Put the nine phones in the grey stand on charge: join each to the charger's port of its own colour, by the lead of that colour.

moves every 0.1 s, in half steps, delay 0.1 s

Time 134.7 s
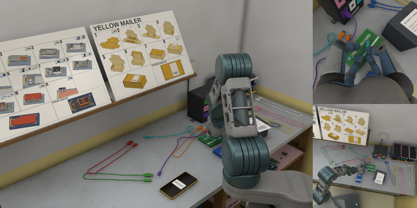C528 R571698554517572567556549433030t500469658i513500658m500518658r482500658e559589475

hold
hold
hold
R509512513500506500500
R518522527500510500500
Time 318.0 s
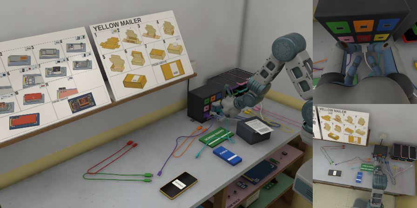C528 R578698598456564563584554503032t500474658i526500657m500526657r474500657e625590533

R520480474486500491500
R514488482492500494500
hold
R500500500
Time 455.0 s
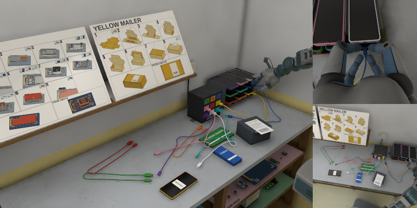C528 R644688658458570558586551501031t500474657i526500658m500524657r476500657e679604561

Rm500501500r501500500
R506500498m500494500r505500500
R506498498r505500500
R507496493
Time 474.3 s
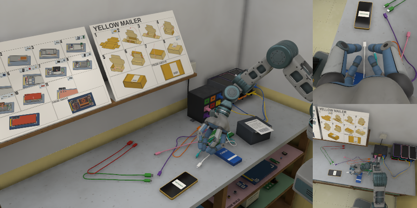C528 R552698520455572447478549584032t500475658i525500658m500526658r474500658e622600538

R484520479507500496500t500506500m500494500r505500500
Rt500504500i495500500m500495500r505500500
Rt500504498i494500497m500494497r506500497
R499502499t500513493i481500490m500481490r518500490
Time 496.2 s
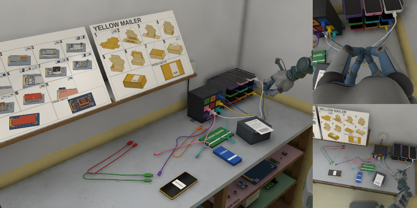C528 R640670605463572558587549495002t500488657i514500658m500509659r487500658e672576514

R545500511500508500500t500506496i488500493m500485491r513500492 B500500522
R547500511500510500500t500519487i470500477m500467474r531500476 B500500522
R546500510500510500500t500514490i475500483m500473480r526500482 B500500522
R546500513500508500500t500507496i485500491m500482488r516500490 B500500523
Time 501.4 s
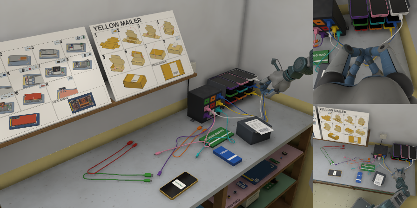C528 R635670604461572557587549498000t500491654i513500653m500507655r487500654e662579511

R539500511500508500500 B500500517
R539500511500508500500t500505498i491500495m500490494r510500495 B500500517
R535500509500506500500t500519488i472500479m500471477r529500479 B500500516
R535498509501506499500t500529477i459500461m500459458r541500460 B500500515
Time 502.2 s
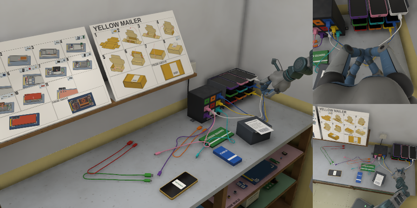C528 R635670604461572558587549497000t500492653i511500652m500506654r489500653e662579511

R531498508500506500500t500501500i494500498m500493496r507500497 B500500513
R528500507t500495502i502500502m500500501r499500501 B500500513
R528500507500504500500t500496502 B500500512
R528500507500506500500 B500500511
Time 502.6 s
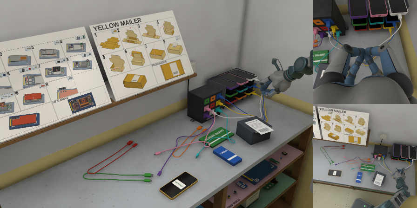C528 R635670604461572557587549498000t500489655i514500655m500508656r486500655e662579511

R528500507500506500500t500506498i491500495m500490494r510500495 B500500511
R525500507500506500500t500520488i472500479m500471477r529500479 B500500510
R522500507t500530477i459500461m500459458r542500460 B500500510
R521500506500504500500t500524481i465500468m500463465r536500467 B500500509
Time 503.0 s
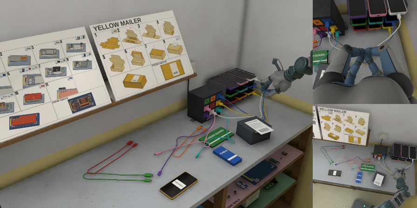C528 R636670604461572558587549497000t500492654i511500653m500507655r489500654e662580511

R521500506500504500500t500518488i472500478m500470475r529500477 B500500509
R521500506500504500500t500512493i479500486m500477483r522500485 B500500508
R518500505500504500500t500506496i486500492m500484490r515500491 B500500507
R517500504500504500500t500501500i494500498m500492496r507500497 B500500507
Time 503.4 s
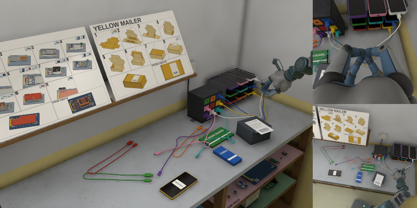C528 R636670604461572558587549497000t500492654i511500653m500507655r489500653e662580511

R515498505t500496502i502500502m500500501r499500501 B500500507
R515498505500502500500 B500500506
R514500504500504500500 B500500505
R513500502t500505498i491500495m500490494r510500495 B500500504
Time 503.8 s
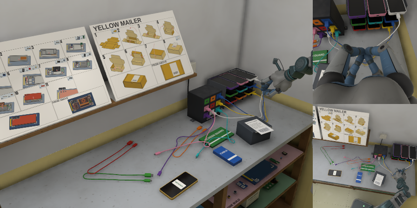C528 R637670604461572558587550497001t500488656i514500655m500509657r486500655e662580511

R511500504t500519488i472500479m500471477r529500479 B500500504
R511500504500502500500t500529477i459500460m500458457r542500460 B500500503
R507500502t500523482i465500468m500463465r536500467 B500500502
R506500500t500517487i472500477m500470474r529500476 B500500502
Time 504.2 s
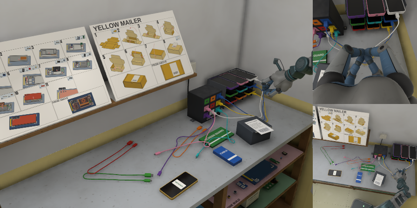C528 R638670604462572558587550496000t500492653i511500653m500506655r489500653e662580511

R507500502t500511492i479500485m500477482r522500484
R507500502500502500500t500506497i486500492m500484490r515500491
Rt500501500i494500498m500492496r507500497
R503500500t500495503i502500502m500500501r499500502
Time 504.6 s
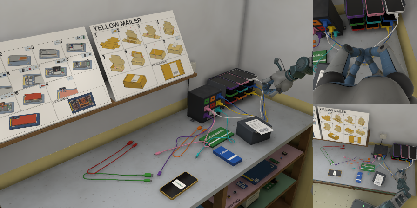C528 R638670605462572558587550496000t500491653i512500653m500507655r488500654e663580511

Rr500500501
hold
Rt500506497i490500494m500489493r510500494
Rt500520487i472500479m500471477r529500478
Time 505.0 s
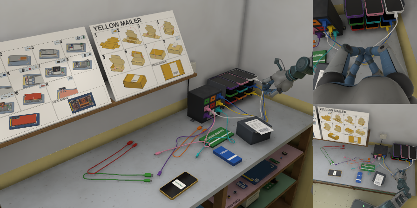C528 R639670605462572558587550496003t500487656i514500655m500509657r486500656e663580511

Rt500530477i459500461m500458458r542500460
Rt500524482i465500468m500463465r536500467
Rt500518489i472500478m500470475r529500477
Rt500512493i479500486m500477483r522500485
Rt500506497i486500492m500484490r515500491
Rt500501500i494500498m500492496r507500497
Rt500496502i502500501m500500501r499500501
Ri501500501 B502500501
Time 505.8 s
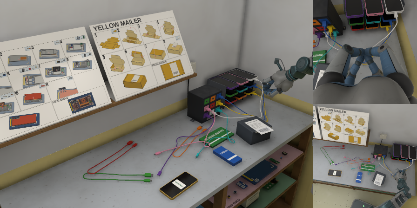C528 R639670605462572558587550496000t500491654i512500654m500507655r488500654e663580511

Rm500499499 B508500502
Rt500502499i495500498m500494496r506500497 B515500503
Rt500516490i475500483m500474480r526500482 B521500504
Rt500528480i461500465m500460462r540500464 B527500506
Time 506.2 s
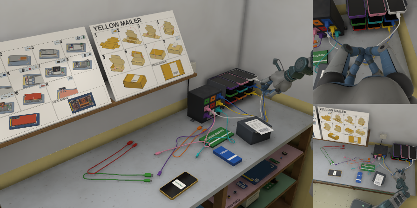C528 R635670603462572558587550496001t500488655i514500655m500508656r486500655e660580509

Rm500462463r538500465 B533500507
Rt500519487i470500476m500468473r531500475 B538500508
Rt500513492i477500484m500475481r524500483 B544500509
Rt500508495i485500490m500482488r516500489 B549501510
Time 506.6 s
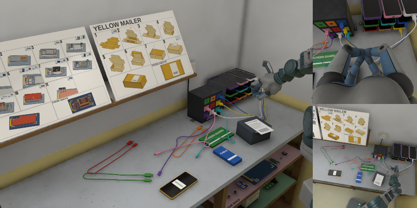C528 R619670596461572557587550498000t500492653i511500653m500506654r489500653e646580502

Rt500502499i492500496m500490495r508500496 B553501511
Rt500496502i501500501m500499500r500500501 B557501510
Rt500496502i501500501m500500501r500500501 B561500510
Rm500499500 B564501511
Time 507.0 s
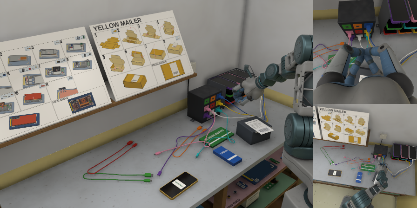C528 R594670582459572556587550500000t500490654i513500654m500508656r487500655e623580490

Rt500502500i495500498m500494497r506500497 B567501513
Rt500517490i475500483m500474480r526500482 B568501513
Rt500529479i461500464m500460461r540500463 B569501512
Rt500526481i463500466m500462463r538500465 B570501513
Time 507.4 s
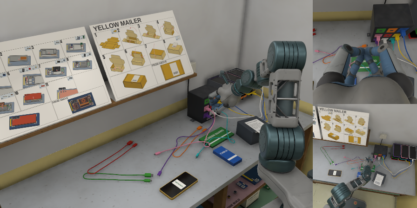C528 R562670565457572554587549504000t500490655i512500654m500507656r488500655e595580474

Rt500519487i470500476m500468473r531500475 B571501513
Rt500513492i477500484m500475481r524500483 B570501513
Rt500508495i485500490m500482488r516500489 B569501513
Rt500502499i492500496m500490494r509500495 B567501512
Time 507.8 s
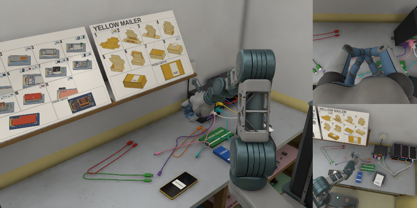C528 R529670545454572552587549508000t500492653i511500653m500506655r489500654e566580455

Rt500496502i501500501m500499500r500500501 B565501512
Ri501500501m500500501r500500501 B562501511
Rm500499500 B559500510
Rt500502499i495500497m500494496r506500497 B555500510
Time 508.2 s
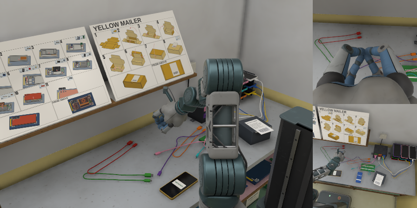C528 R500670525452572551586549511001t500489655i514500655m500509656r486500655e540580437

Rt500516490i475500483m500474480r526500482 B551501511
Rt500528479i461500465m500460461r540500463 B546501510
Rt500525481i463500467m500462463r538500465 B540500506
Rt500518487i470500476m500468473r531500475 B535500505
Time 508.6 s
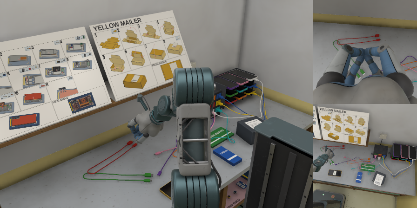C528 R477670508451572549586549514000t500492653i511500653m500506655r489500654e520580422

Rt500513492i477500484m500475481r524500483 B530500506
Rt500507496i485500490m500482488r516500489 B523500506
Rt500502500i492500497m500491495r509500496 B517500504
Rt500496502i501500501m500499500r500500501 B511500502
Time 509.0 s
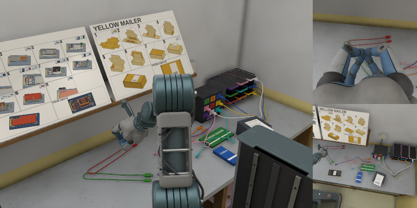C528 R464670499450572548586549515000t500492653i511500653m500507655r489500654e509580413

Rt500496502i501500501m500500501r500500501
Rm500499500
Rt500503498i493500496m500492495r508500495
Rt500518489i474500482m500472479r527500480
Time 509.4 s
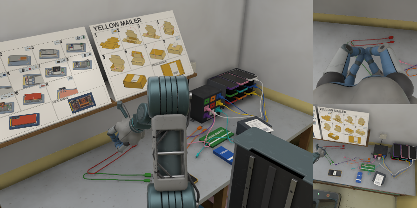C528 R462670497450572548586549515002t500488655i514500655m500509657r486500656e507580411

Rt500529478i460500463m500459459r541500461
Rt500525482i464500468m500462464r537500467
Rt500518488i471500477m500469474r530500476
Rt500512493i478500485m500476482r523500484
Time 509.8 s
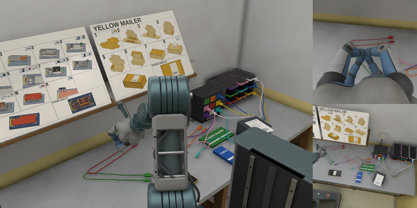C528 R462670497450572548586550515000t500492653i511500653m500506655r489500653e507580411

Rt500507496i485500491m500483488r516500490
Rt500501500i493500497m500491495r508500496
Rt500496503i502500502m500500501r499500502
Rr500500501
hold
Rt500504498i492500496m500492495r508500495
Rt500518488i473500480m500472478r528500480
Rt500529477i460500462m500459459r541500461
Rt500525481i464500467m500463464r537500466
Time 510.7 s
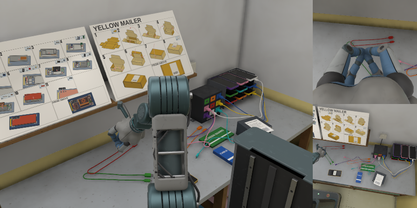C528 R462670497450572548586550515000t500491655i512500654m500507655r488500654e507580411

Rt500518488i471500477m500469474r530500476
Rt500512492i478500484m500476482r523500484
Rt500507496i485500491m500483489r516500490
Rt500501499i493500496m500491495r508500496
Rt500496503i502500502m500500501r499500502
Rr500500501
Ri500500501
Rt500503498i494500497m500494496r506500496
Rt500518489i475500482m500474480r526500481
Rt500528478i461500464m500460461r540500463
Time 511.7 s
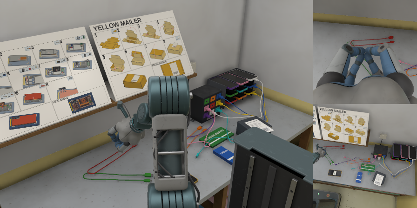C528 R462670497450572548586550515002t500488656i514500655m500509657r486500656e507580411

Rt500525481i463500466m500462463r538500466
Rt500519487i470500476m500468473r531500475
Rt500513492i477500484m500475481r524500483
Rt500508496i485500491m500483489r516500490
Rt500502499i492500496m500491495r508500496
Rt500496502i501500501m500499500r500500501
Rt500496502i501500501m500499500r500500501
Rm500499500
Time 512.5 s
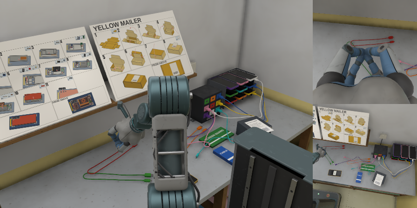C528 R462670497450572548586550515000t500490655i513500654m500508656r487500654e507580411

Rt500502499i495500498m500494497r506500497
Rt500517490i475500483m500474481r525500482
Rt500529479i461500465m500460462r540500464
Rt500526481
Rt500519486i470500475m500468472r531500475
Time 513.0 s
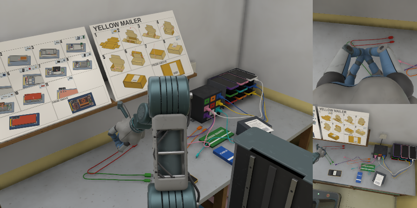C528 R462670497450572548586550515000t500492653i510500653m500506655r489500653e507580411

Rt500513491i477500483m500475481r524500483
Rt500508495i484500490m500483488r516500490
Rt500502499i492500496m500491495r509500496
Rt500497502i501500501m500499500r500500501
Rt500496502i501500501m500500501r500500501
hold
Rt500501500i497500499m500496498r504500498
Rt500516491i477500485m500476482r524500484
Rt500528480i462500466m500461463r539500465
Rt500528478i461500462m500460459r540500461
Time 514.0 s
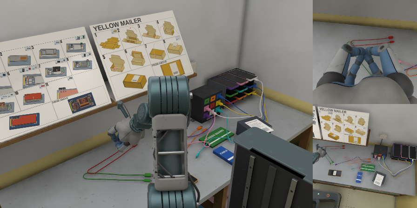C528 R462670497450572548586550515000t500490655i512500654m500508656r488500655e507580411

Rt500521484i468500472m500466469r533500471
Rt500515490i475500481m500473478r526500480
Rt500510494i482500488m500480485r519500487
Rt500504497i489500494m500487492r512500493
Rt500499501i497500499m500496498r503500499
Rt500496502i501500501m500500501r499500501
Ri501500501m500499500
Rr501500500
Rt500506497i491500495m500489493r510500494
Rt500520488i472500479m500471477r529500479
Rt500530477i459500461m500458458r542500460
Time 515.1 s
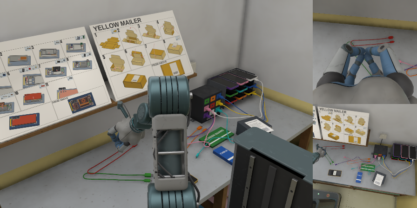C528 R462670497450572548586550515001t500488655i513500655m500509656r487500655e507580411

Rt500524482i465500468m500463465r536500467
Rt500518488i472500478m500470475r529500477
Rt500512492i479500485m500477482r522500484
Rt500506496i486500492m500484490r515500491
Rt500501500i494500498m500492496r507500497
Rt500496503i502500502m500500501r499500502
Rt500496502r500500501
hold
Rt500505497i490500495m500489494r510500494
Rt500519487i472500479m500470477r529500478
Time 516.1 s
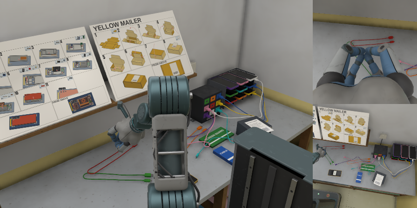C528 R462670497450572548586550515003t500487656i514500655m500509657r486500656e507580411

Rt500530477i459500461m500458457r542500460
Rt500524482i465500468m500463464r536500467
Rt500517488i472500477m500470474r529500476
Rt500511493i479500485m500477482r522500484
Rt500506496i486500491m500484489r515500491
Rt500501500i494500497m500492496r507500497
Rt500495503i502500502m500500501r499500502
hold
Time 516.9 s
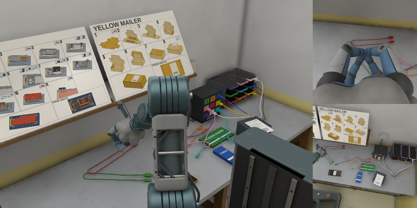C528 R462670497450572548586550515000t500490654i512500654m500508655r488500654e507580411

hold
Rt500506497i490500495m500489493r510500494
Rt500520487i472500479m500470476r529500478
Rt500530477i459500461m500458457r542500460
Rt500524482i465500468m500463465r536500467
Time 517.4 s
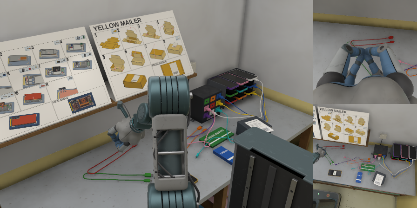C528 R462670497450572548586550515000t500491654i511500654m500508655r489500654e507580411

Rt500518488i472500477m500469474r529500476
Rt500512493i479500485m500476482r522500484
Rt500506497i486500492m500484490r515500491
Rt500501500i494500497m500492496r507500497
Rt500496503i502500502m500500501r499500502
Rt500496502i501500501m500499500r500500501
hold
Rt500503498i495500497m500493496r506500496
Rt500518490i475500483m500474481r525500482
Rt500529479i461500464m500460461r540500463
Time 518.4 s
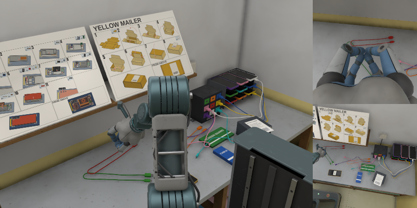C528 R462670497450572548586550515002t500488656i513500655m500509657r487500656e507580411

Rt500526481i463500467m500461463r538500466
Rt500519487i470500476m500468473r531500475
Rt500514492i477500484m500475481r524500483
Rt500508495i485500490m500483488r516500489
Rt500503499i492500496m500491495r508500496
Rt500497502i501500501m500500501r500500501
Rt500496502i501500501m500501500r500500501
hold
Rt500499500m500499499
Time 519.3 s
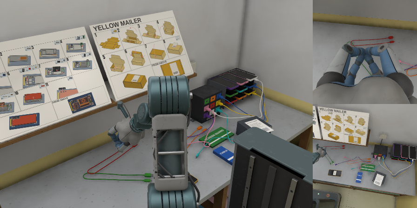C528 R462670497450572548586550515002t500488656i514500655m500510656r487500655e507580411

Rt500511494i484500491m500484489r516500490
Rt500524484i467500474m500466472r533500473
Rt500530477i460500461m500459458r541500460
Rt500522484i467500471m500466469r534500471
Rt500516489i474500480m500473478r527500479
Rt500511494i481500488m500480486r520500487
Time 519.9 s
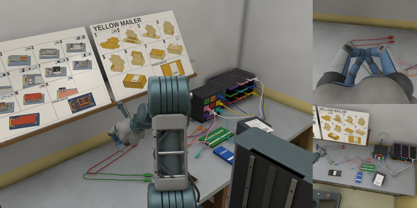C528 R462670497450572548586550515000t500492654i511500653m500508654r489500653e507580411

Rt500505497i489500493m500488492r512500493
Rt500499501i497500499m500496499r504500499
Rt500496502i502500501m500501501r499500501
Ri501500501
hold
R493508498500504500500t500505497i491500495m500491494r510500494
R479520497500512500500t500519488i472500480m500472478r529500479
R461538495500520500500t500529477i459500461m500459459r541500460
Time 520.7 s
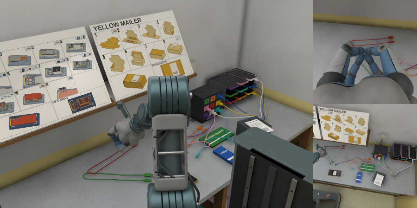C528 R462671497450572549586550514002t500488655i513500655m500510656r487500655e506580411

R447552494500528500500t500524482i465500469m500464467r536500468
R440560492501532499500t500517488i472500478m500471476r529500477
R435564490501536499500t500511493i479500486m500478484r522500485
R435566493501536499500t500506497i486500492m500485491r514500492
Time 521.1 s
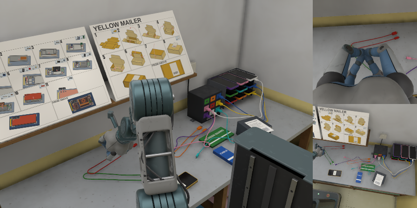C528 R452681496460572557587550498000t500492653i510500652m500508654r490500653e494583411

R436564498501534499500t500501500i494500498m500493497r506500497
R445560511501528499500t500495503i502500502m500501502r499500502
R460556527501516499500t500496502m500500501r499500501
R475552541500508500500
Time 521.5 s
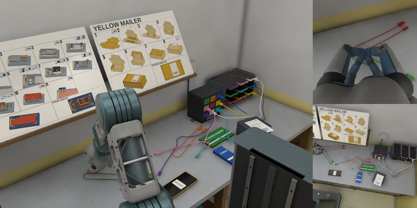C528 R439694496474572564584549478001t500489655i512500654m500509655r488500655e475591413

R483548547t500506497i491500495m500490494r510500494
R485542537t500520487i472500479m500471477r529500478
R492538521t500530477i459500461m500458458r541500460
R493528501t500524482i465500468m500464466r536500468
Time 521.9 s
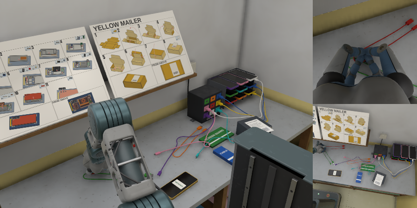C528 R435705505477572565583549475000t500490654i511500654m500508655r489500654e469602421

R488514481t500518488i472500477m500470475r529500477
R485504462t500512492i479500485m500477483r522500485
R486500451500502500500t500515491i476500483m500473481r525500483
R494500442500506500500t500526480i461500465m500459461r540500464
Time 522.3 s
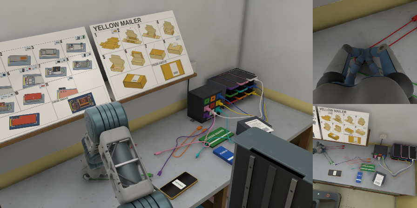C528 R432709502477572565583549475000t500491653i510500653m500508654r490500653e467604421

R501500435501510499500t500529478i458500461m500456457r543500460
R510500433499512499500t500529478i457500461m500455457r543500460
R513500433499512499500t500529478r544500460
R520500435499512499500i457500460m500455456
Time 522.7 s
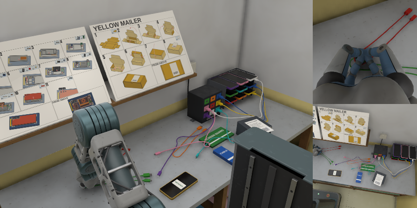C528 R432709488481572567582549471000t500492653i510500653m500507655r490500653e462600412

R521500436497510500500t500530478i456500460m500454455
R527500436496508498500t500530477i456500459r545500458
R528500438496508498500
R531500438497510500500t500531476i455500458m500453453
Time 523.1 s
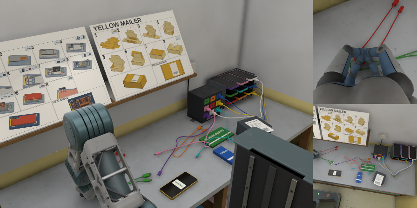C528 R438709473486574566579548463000t500492654i509500655m500507656r491500655e460595402

R535500443499510499500m500453453
R539500444499508499500m500452453r546500457
R543500446497508500500e509490465
R547500450497510500500r546500456e515492460
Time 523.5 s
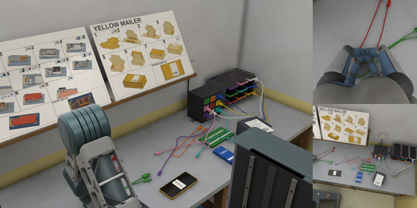C528 R445709462490574566577548458000t500492655i509500655m500507657r491500655e459593397

R550500453497510497500i455500457m500452452e515494463
R554500458497510497500e520490469
R558500462497512500500m500452451e524492473
R559500467497512500500e528492475
